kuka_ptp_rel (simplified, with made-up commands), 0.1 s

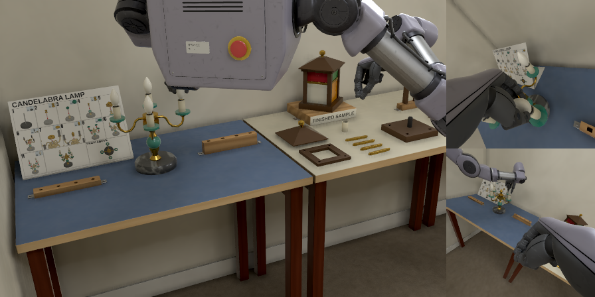R joints 4 47 129 83 -83 -6, 395 -256 376, -21 25 -94, 66 75 5, 0, tips 15 41 124, 21 52 125, 5 49 125, -12 41 60, -27 39 55. L joints 44 2 53 -36 -97 89, 610 399 292, 0 0 -100, 9 -100 0, 25, tips 15 -26 124, 22 -66 125, 5 -66 125, -11 -40 62, -27 -38 56. Torso joints 710. Base. Camera -1037 -350 831, 86 31 -40, 32 -95 -5

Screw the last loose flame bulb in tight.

R: PTP_REL {A1 -0.01, A2 0.06, A3 0.00, A4 0.03, A5 0.04, A6 -0.01}
L: PTP_REL {A1 -3.32, A2 0.87, A3 6.26, A4 3.30, A5 3.66, A6 -10.53}
L: GRIP(9.7)
L: SET_ring({ring_x 0.0, ring_y 0.0, ring_z -1.3})
